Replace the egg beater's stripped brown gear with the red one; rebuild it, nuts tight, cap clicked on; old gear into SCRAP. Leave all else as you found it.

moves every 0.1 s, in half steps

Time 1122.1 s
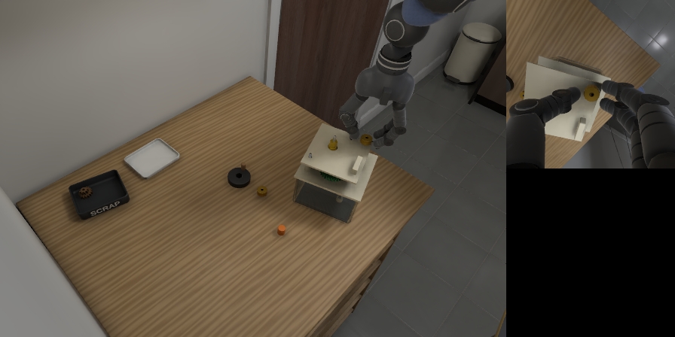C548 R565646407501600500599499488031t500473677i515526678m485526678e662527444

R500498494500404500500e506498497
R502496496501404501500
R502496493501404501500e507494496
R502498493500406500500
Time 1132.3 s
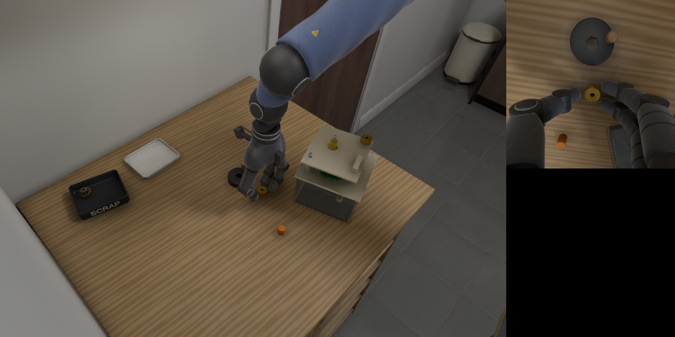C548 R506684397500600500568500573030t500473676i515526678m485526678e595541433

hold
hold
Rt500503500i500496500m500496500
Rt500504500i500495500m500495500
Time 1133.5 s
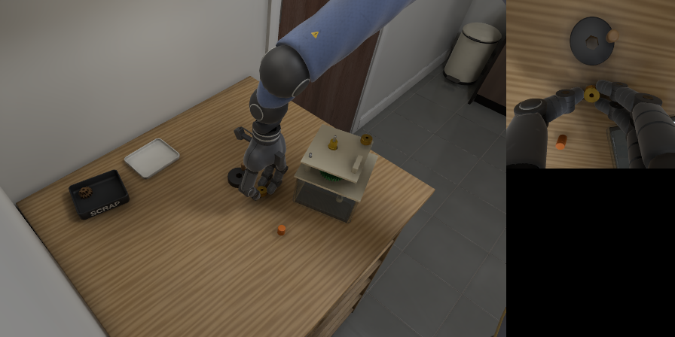C548 R506684397500600500568500573016t500479676i515517678m485518677e595541433

R500496497t500506498i500497499m500497499
R502484496
R502470496500494500500i500496499
R503444497500480500500
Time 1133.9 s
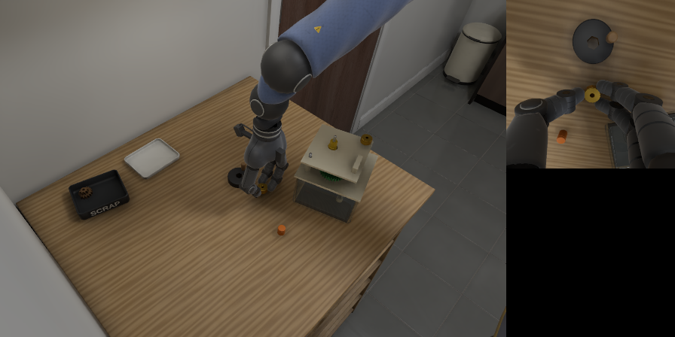C548 R507680396500600500565500576016t500480676i515518678m485518678e596540432

R504416496500464500500
R510394496500446500500i500495498m500496499
R519384496501434499500t500506498e545418466
R530388494501428499500i500494498m500495499
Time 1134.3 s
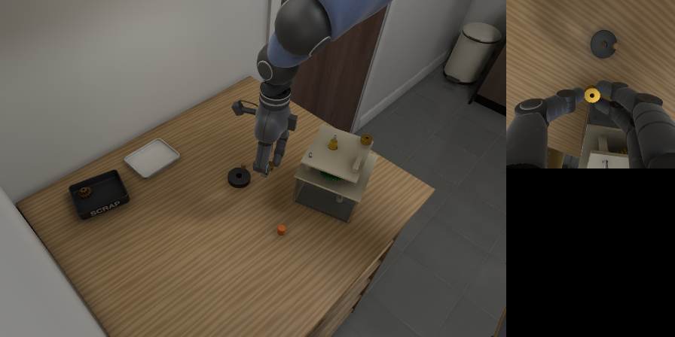C548 R510657396500600500528500596016t500480676i515518678m485518678e604525427

R541396491501426499500e564450492
R558416492501432499500e571470508
R570438492499440499500t500507498e573470505
R578462490499450499500
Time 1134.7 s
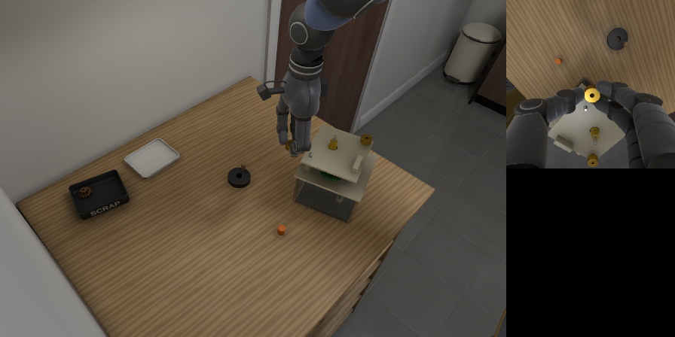C548 R523641395499600500479500598015t500480676i515518678m485517678e621514426

R575486487500460497500
R551504490500474497500
R523514495500488497500
R506514497
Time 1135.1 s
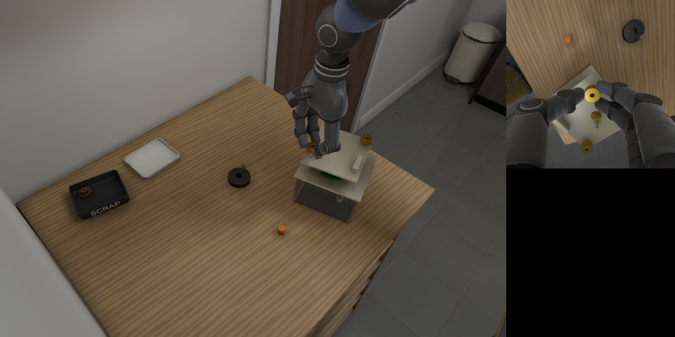C548 R532642394500600500463500593015t500480676i515518678m485517678e629513428

R500504497
R500498497500500500500
R502496496
hold
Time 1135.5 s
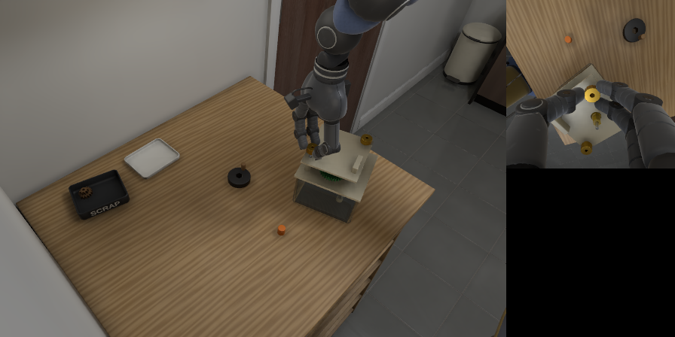C548 R532643394500600500463500593015t500480676i515518678m485517678e629513428

R501498499
R501500501
R501502501
R501502499
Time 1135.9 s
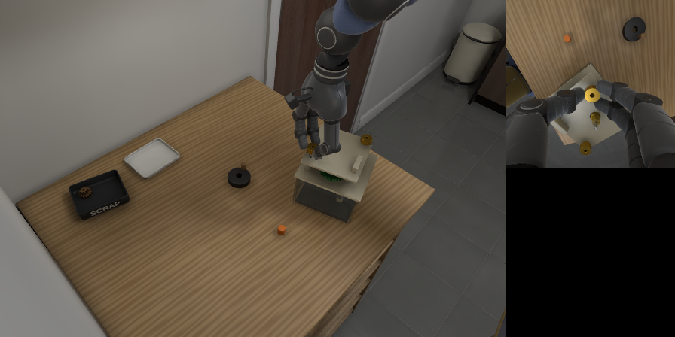C548 R533643394500600500463500593015t500480676i515518678m485517678e629513428

R500504497
R500504497
R500504497
R500506497
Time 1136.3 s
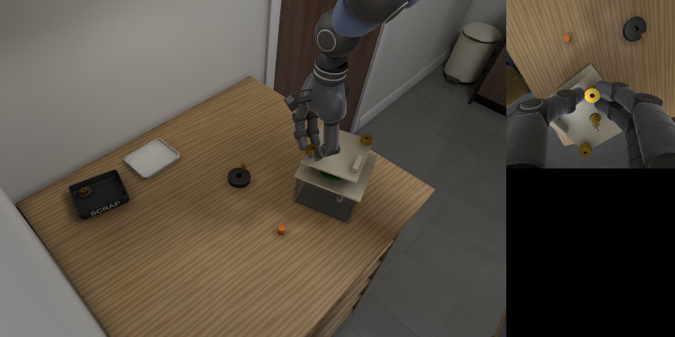C548 R533644394500600500463500593015t500480676i515517678m485517678e629514429

R500498497
hold
hold
hold
hold
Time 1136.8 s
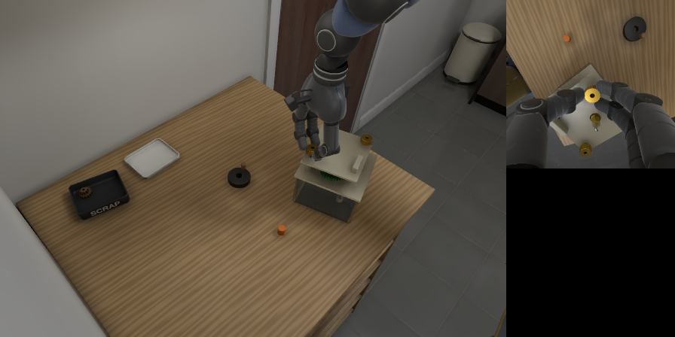C548 R533644394500600500463500593015t500480676i515518678m485517678e629514429

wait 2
R500496497
R500494497
R500494497
R499494496
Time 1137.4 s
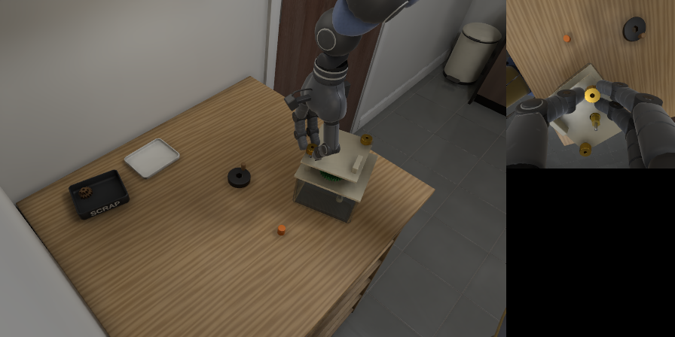C548 R533644394500600500463500593015t500480676i515518678m485517678e629514429

R499498496
R500502497
R500504497
R500504497
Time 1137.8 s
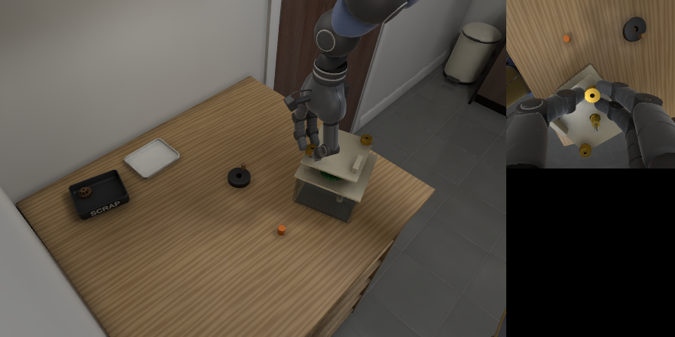C548 R532644394500600500463500593015t500480676i515518678m485517678e629514429

R500506497
R500508497
R500506497
hold
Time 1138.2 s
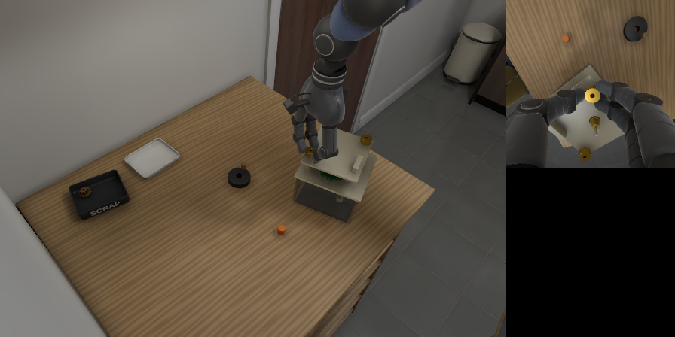C548 R532646395500600500463500593015t500480676i515518678m485517678e628515429

R502500496
hold
hold
R500500497500540500500
R500500497500580500500i500493498m500495498e498520516
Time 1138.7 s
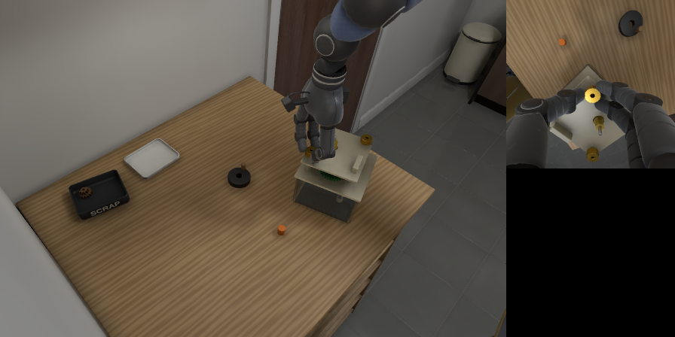C548 R532646394500600500474500596015t500480676i515518678m485517678e628516430

R500502497500596500500
R500500497500598500500e498522518
R500500497500598500500
R501500499500596500500e498522518
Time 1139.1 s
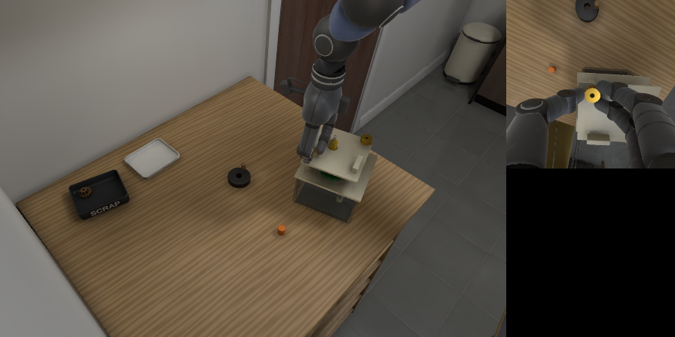C548 R532646394500600500553500585015t500480676i515517678m485517678e627520433

R501500499500596500500
R501500499500596500500e499522517
R501500499500598500500
R501500499499598499500e501522516
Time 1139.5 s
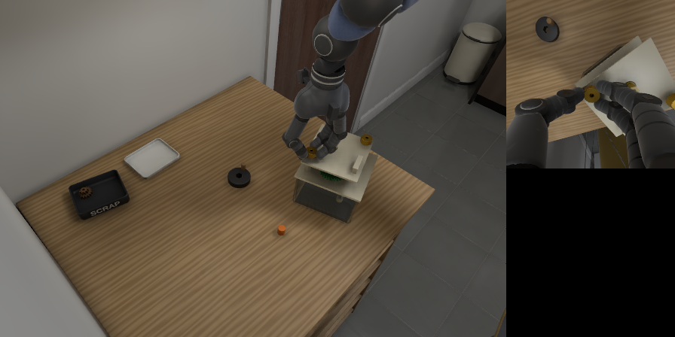C548 R532646395500600500596500529015t500480676i515517678m485516677e627524436

R501500499497596500500
R503500497500598500500e501522516
R504500499500598500500
R503500497500598500500e498518513
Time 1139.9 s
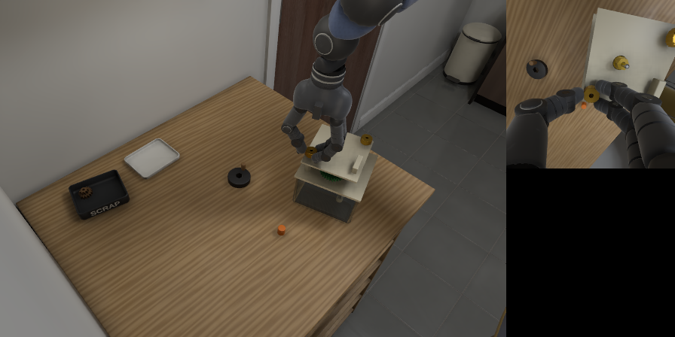C548 R532646395499600500591500458015t500479676i515516678m485516677e628528439

R503500497499598499500
R503500497499596499500e498520513
R504502499500596500500
R504500496500598500500e501520513
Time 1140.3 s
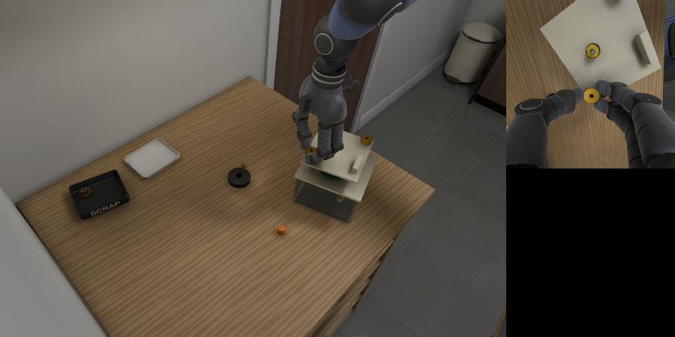C548 R532647395499600500540500408015t500479676i515516678m485516677e628531441

R504500496499598499500
R504500496499596499500e498520513
R504500496500596500500
R504500496500596500500t500509497i500496498m500497499e500518511
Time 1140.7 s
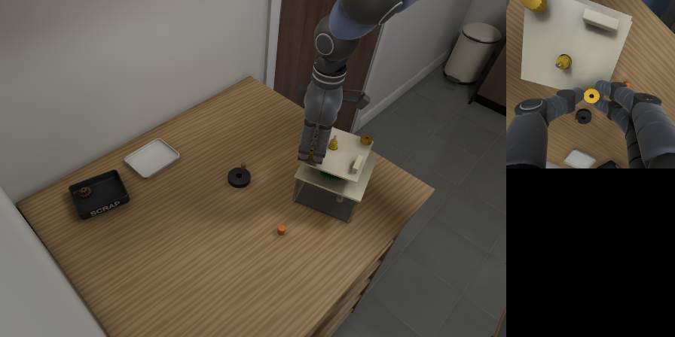C548 R532647395499600500468500405015t500479676i515516678m485516677e627534443

R503500494499596499500
R503500494497596500500e498518510
R503500494499598501500
R503500494500598500500e498518510
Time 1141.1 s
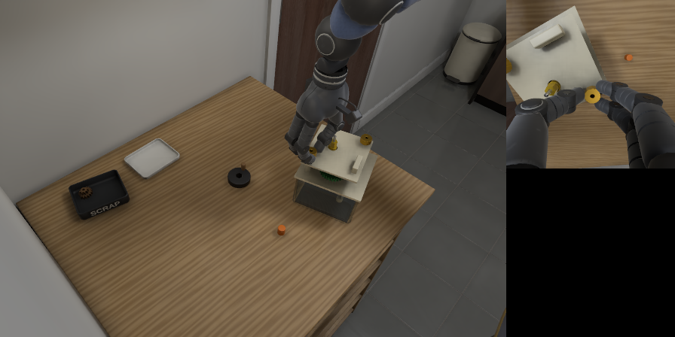C548 R533647395499600500413499450015t500480676i515517678m485518678e627537445

R502500496499598499500
R500500494500596500500t500507498i500493498m500494498e497518508
R500500494500592500500e498512507
R500500494500584500500e502486493
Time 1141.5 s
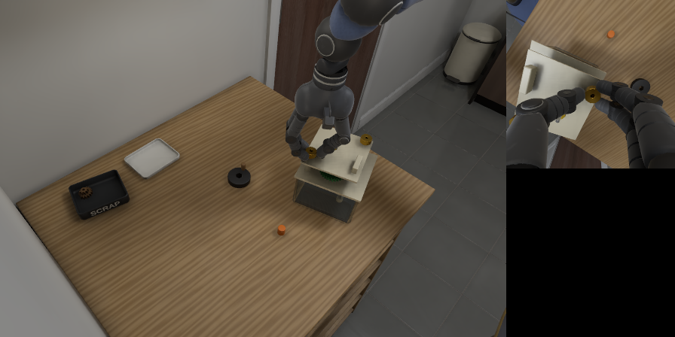C548 R533647395500600500402500518015t500481676i515517678m485518678e626540446

R500500497500556500500e505476487
hold
R500500497
hold
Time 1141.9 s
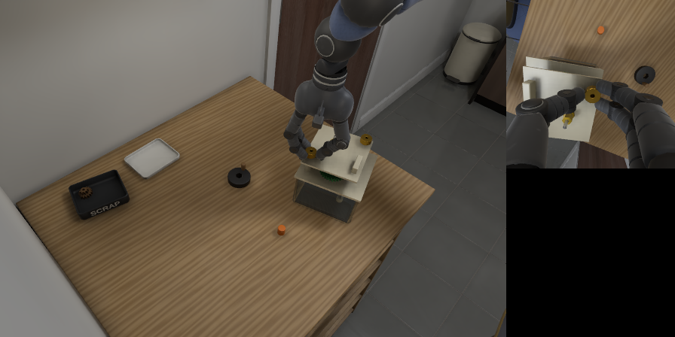C548 R533647395500600500406500534015t500481676i515517678m485517678e626536444

R500498497
hold
hold
hold
R500498497
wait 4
R500500497500496500500t500504499i500497499m500497499e503496497
R500500497500492500500t500501500i500499500m500499500e504486493
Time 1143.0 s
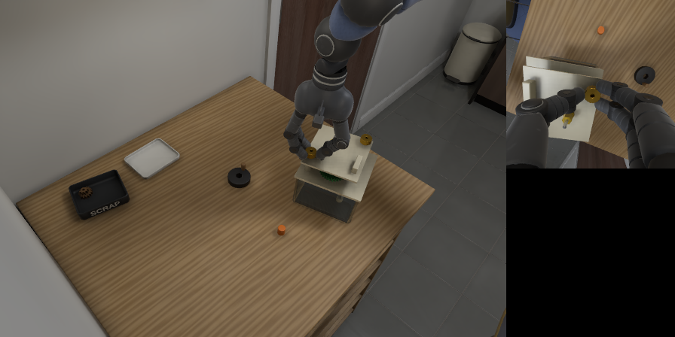C548 R532647395500600500406500533015t500480676i515518678m485517678e627535444

R500500497500486500500t500498500i500502500m500502500e505476487
R500500497500476500500t500497500i500503500m500503500
R501498499500448500500t500496500i500504500m500505500e506488495
R501496499500420500500t500495500i500506500m500506500
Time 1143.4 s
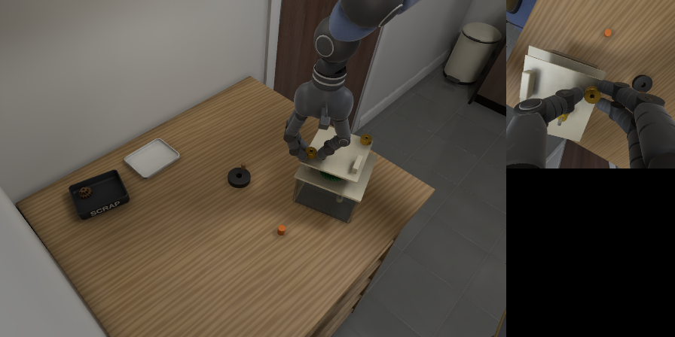C548 R533647395500600500401500511021t500477676i515521678m485520678e627531441

R501492499501408501500m500506500e506486492
R500492500501408501500m500504500e506484489
R500492500501408499500e503486492
R499494499501410499500e502490493
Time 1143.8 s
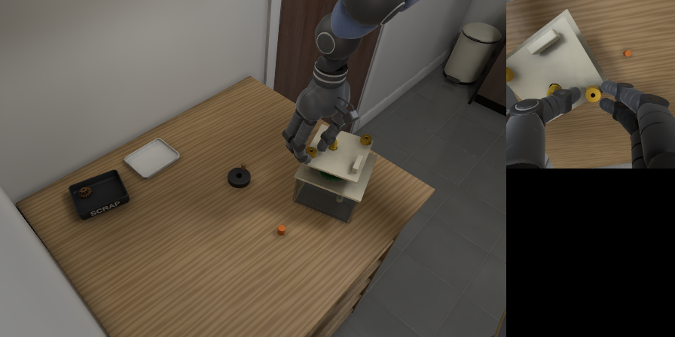C548 R533646395500600500417500444030t500474676i515525678m485526678e628527439

R499496499500412500500e500504503
R499498499500412500500
R499498499501412501500
R497498497501408501500e500490492
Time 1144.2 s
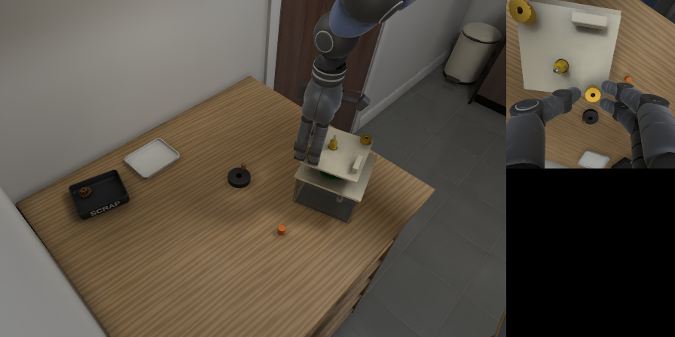C548 R532646396500600500470499404030t500473676i515525678m485526678e629526438

R497498497501408499500
R497496497501408499500
R497496497501406501500e502486490
R499498496501404501500
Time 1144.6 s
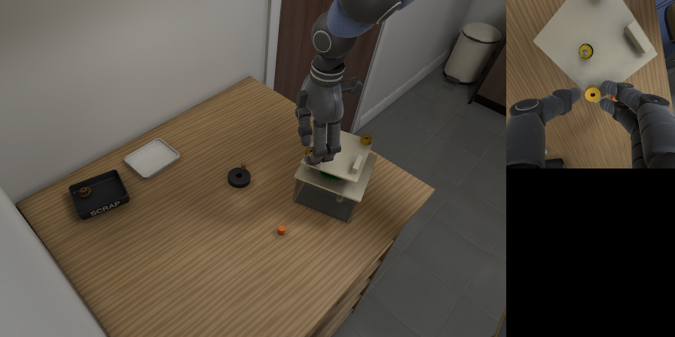C548 R531646396500600500540500408030t500473676i515525678m485526678e628522435

R500498494500402500500e499484487
R499498496500404500500
R497496494501402501500e499484487
R499496493501402501500
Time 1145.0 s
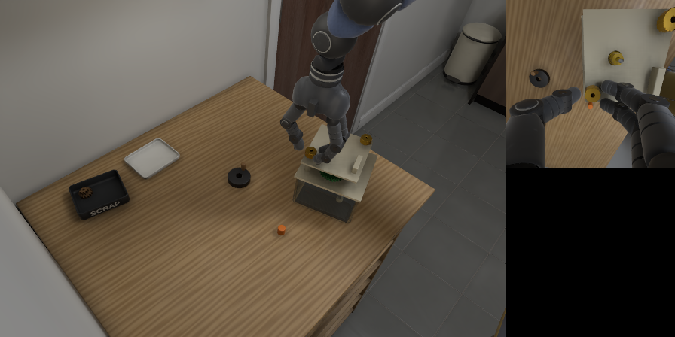C548 R531646395500600499591500459030t500473676i515525678m485526678e628518432

R500498494501402499500e498484486
R500498494501404499500
R500496494501404501500e501482483
R500496494501402501500
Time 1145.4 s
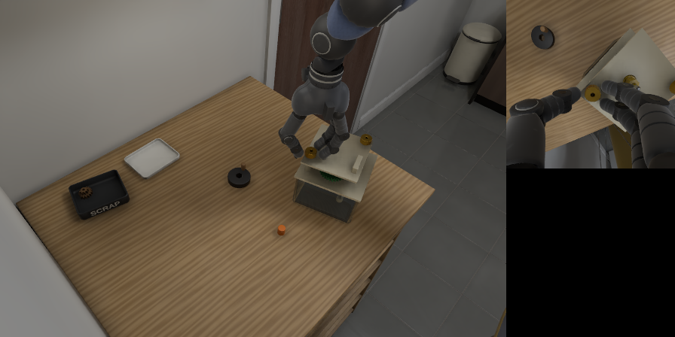C548 R531646395500600500595500531030t500473676i515525678m485526678e627514428

R502496496500404500500
R502498496500402500500e499484484
R502498496500404500500
R503500494500402500500
